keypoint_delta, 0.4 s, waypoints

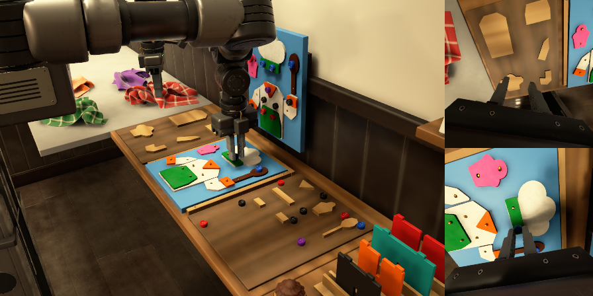R 3 557 985, 0 100 0, 88 0 47, 16. L -220 459 1225, 0 100 0, 6 0 -100, 41. Base. Camera 607, -3 48 88, 100 6 0

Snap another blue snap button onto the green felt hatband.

R500509500514499508487499493 L500500500 B500500500
